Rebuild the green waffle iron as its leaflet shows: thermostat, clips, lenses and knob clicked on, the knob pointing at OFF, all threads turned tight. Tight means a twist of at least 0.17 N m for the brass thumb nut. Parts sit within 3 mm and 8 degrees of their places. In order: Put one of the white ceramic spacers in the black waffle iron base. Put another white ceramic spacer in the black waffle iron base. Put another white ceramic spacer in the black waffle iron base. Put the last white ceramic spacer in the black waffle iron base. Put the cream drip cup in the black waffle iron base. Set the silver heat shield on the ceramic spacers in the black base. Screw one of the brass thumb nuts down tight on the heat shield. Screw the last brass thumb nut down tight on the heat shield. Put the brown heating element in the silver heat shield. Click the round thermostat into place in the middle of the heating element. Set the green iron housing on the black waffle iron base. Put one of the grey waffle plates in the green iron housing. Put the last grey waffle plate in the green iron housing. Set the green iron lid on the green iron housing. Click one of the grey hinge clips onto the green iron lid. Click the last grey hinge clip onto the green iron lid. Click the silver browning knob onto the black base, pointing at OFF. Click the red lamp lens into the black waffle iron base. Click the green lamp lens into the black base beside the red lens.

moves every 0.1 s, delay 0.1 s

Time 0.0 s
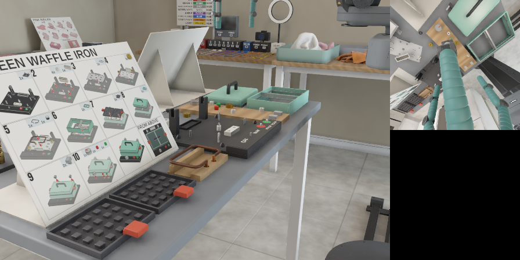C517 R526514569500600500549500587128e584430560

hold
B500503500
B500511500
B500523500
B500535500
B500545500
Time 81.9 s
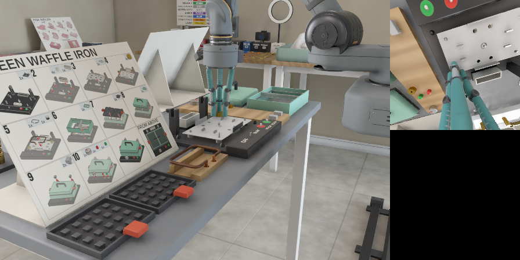C517 R518574539500600499484499401024e548456513

R500500500500533500500
R500500500500512499500
hold
R500500500500500500500
hold
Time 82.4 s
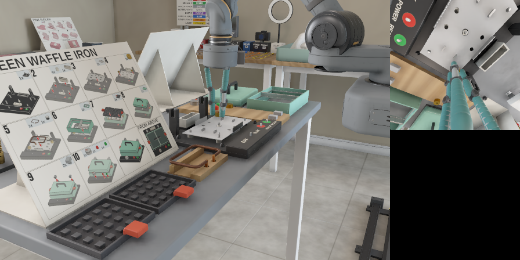C517 R518574539500600500438500422024e547456512

hold
R500500500500500500510
R500500500500500500505
hold
hold
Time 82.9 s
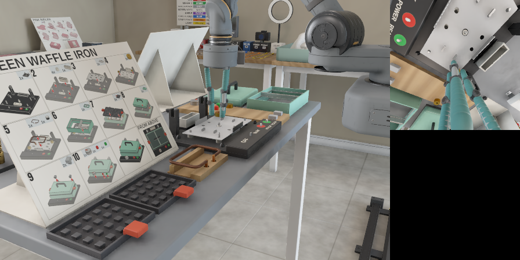C517 R518574539500600500437500422029e547456512

R500500500500497500500
R500498500500482500500
R500496500500465500500
R500497500500452500500
R500499500500445500500
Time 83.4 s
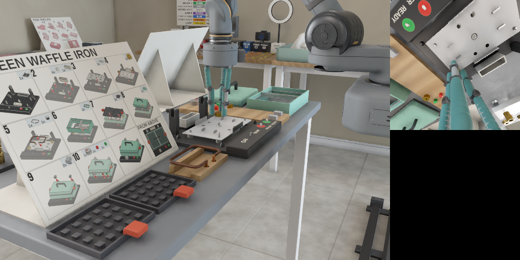C517 R518573539500600500468500405029e548456512

R500500500500442500500
R500500500499441501500
R500500501499441501500e504498510
R500500501500441500500
R500500500500441500500
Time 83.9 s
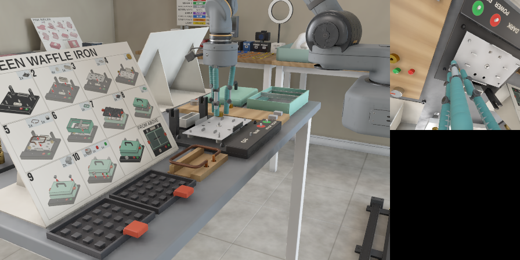C517 R518573539500600500560500420029e549455515

R500500500499441500500
R500500500499441500500
R500500501499441500500
R500500500499441500500
R500500500500441500500
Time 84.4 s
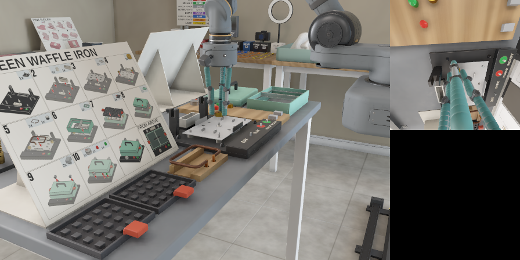C517 R518573540501600500598499518029e550454518

R500500500500441501500
R500500500499441500500
R500500500499441500500
R500500500499441500500
R500500500500441500500
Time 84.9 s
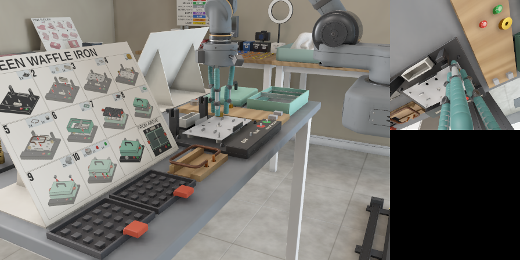C517 R518573539500600500519500598029e552454520

R500500501500441500500
R500500500499441500500
R500500500499441500500
R500500500500440500500
R500500500500441500500
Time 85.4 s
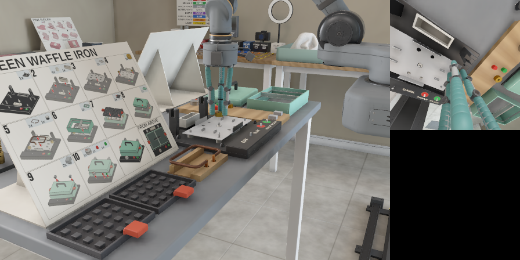C517 R518573539500600500421500561029e554455522

R499502500500448500500
R500505500499457500490
R500504500500474500500
hold
hold
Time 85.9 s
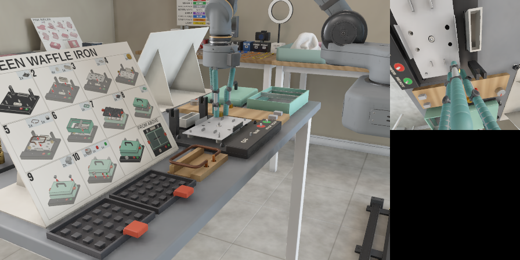C517 R518574539500600500400500491025e554456523

R500500501500504500500
R500500501500524500494
R500500501500545500500
R500500501500555500500
R500500501500557500500
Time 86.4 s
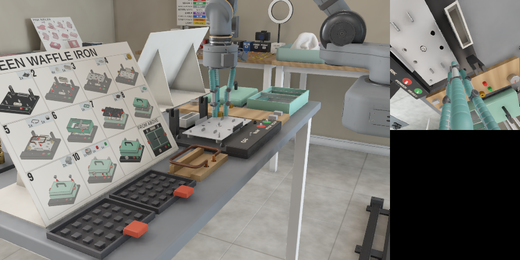C517 R518575539500600500406500535024e554456523

R500500501500557500500
R500500501500557500500
R500500501500557500500
R500500501500557500500
R500500501500557500500
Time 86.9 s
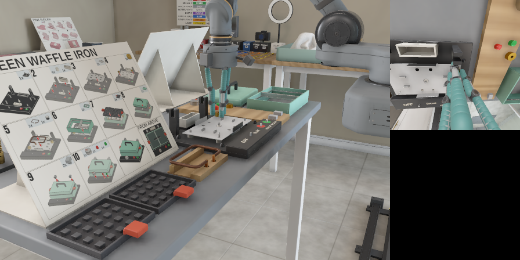C517 R519575539500600500484500599024e552455522

R500500501500557500500
R500500501500557500500
R500500501500556499500
R500500501500556499500
R500500501501557500500
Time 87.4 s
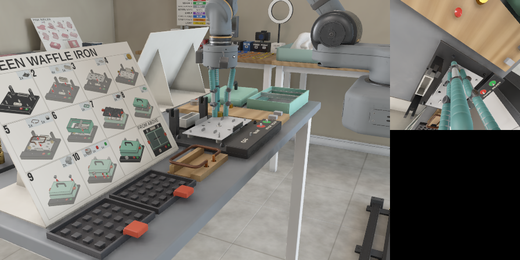C517 R518575539500600499578500563024e550455520

R500500501501557500500
R500500501501557500500
R500500501500557500500
R500500501500557500500
R500500500500556499500
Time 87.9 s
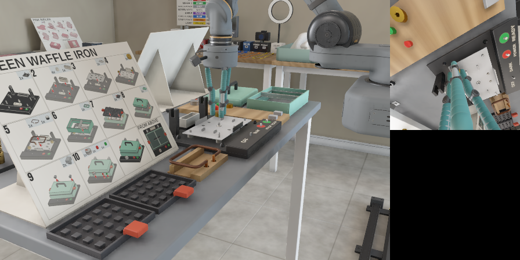C517 R518575539500600499593500463024e549455518

R500500500500556499500
R500500500501557499500
R500500500501557500500
R500500500500557500500
R500500500500557500500
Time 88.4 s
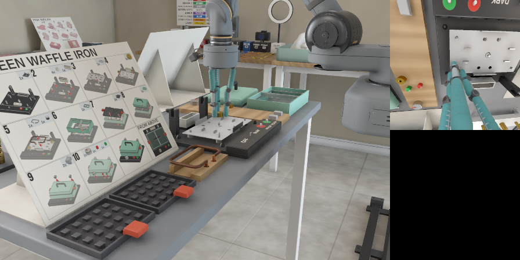C517 R518575539499600500514500401024e548455515

R500500500500557499500
R500500500500553499500
R500500500500533500500
R500500500500512500500
hold
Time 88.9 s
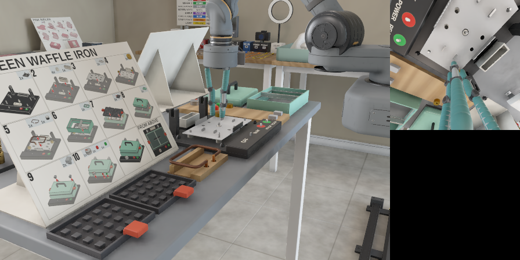C517 R518575539500600500437500423024e547456512

hold
R500500500500500500510
R500500500500500500505
hold
hold
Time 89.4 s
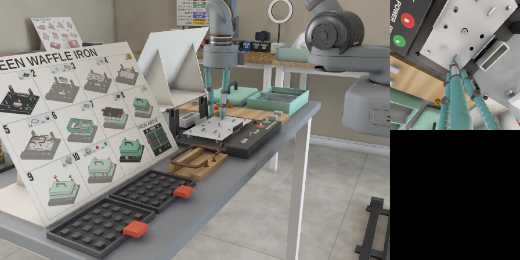C517 R518575540500600500436500423030e547456512

R500500500500496500500
R500498500500482500500
R500496500500465500500
R500496500500452500500
R500499500500444500500
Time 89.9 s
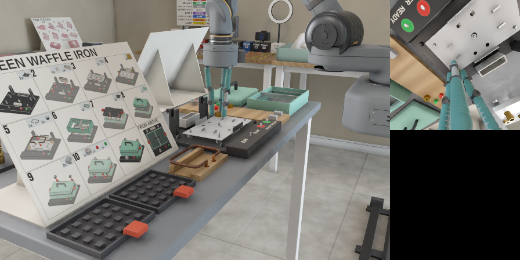C517 R518574539500600500467500406029e548456512

R500500500500441500500
R500500501500441500500
R500500501499441500500
R500500500499441500500
R500500500499441500500e504498509
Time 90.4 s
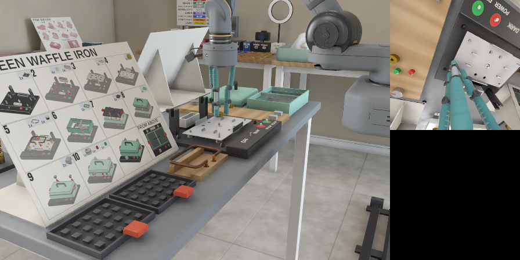C517 R518573540501600500568500427029e548455515

R500500500500441501500
R501500501499441501500
R500500500499441500500
R500500500500440500500
R500500500500440500500
